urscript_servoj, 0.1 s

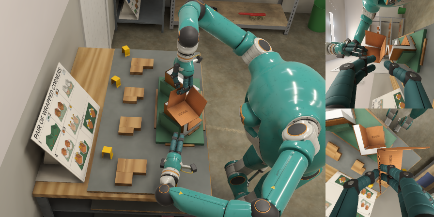R joints 136 57 -74 101 -64 97 137, 438 -62 301, 6 3 -100, -51 86 -1, 0, tips 0 -8 144, 12 6 146, -12 5 146. L joints 88 73 -72 87 3 76 76, 470 118 221, -34 -94 0, 0 0 -100, 17, tips 0 18 145, 12 -17 146, -12 -17 147. Torso joints 407. Base. Camera 687 930 1228, -13 -69 -71, -99 15 4
servoj([2.3707, 0.9871, -1.2918, 1.7663, -1.1090, 1.7010, 2.3922]) # right
rq_move(255) # right
set_thumb([0.000, -0.008, 0.144]) # right
set_index([0.012, 0.006, 0.146]) # right
set_middle([-0.012, 0.005, 0.146]) # right
servoj([1.5294, 1.2749, -1.2650, 1.5199, 0.0485, 1.3279, 1.3299]) # left
rq_move(220) # left
set_thumb([0.000, 0.018, 0.145]) # left
set_index([0.012, -0.017, 0.146]) # left
set_middle([-0.012, -0.017, 0.147]) # left
set_torso([0.407])
set_base([0.000, 0.000, 0.0000])

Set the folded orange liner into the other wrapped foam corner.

servoj([2.3279, 1.0907, -1.2343, 1.8554, -1.0865, 1.7421, 2.1452]) # right
set_thumb([0.000, 0.021, 0.124]) # right
set_index([0.012, -0.018, 0.132]) # right
set_middle([-0.012, -0.019, 0.132]) # right
servoj([1.5253, 1.2789, -1.2613, 1.4685, 0.0468, 1.3869, 1.3326]) # left
set_base([0.000, 0.000, 0.0001])
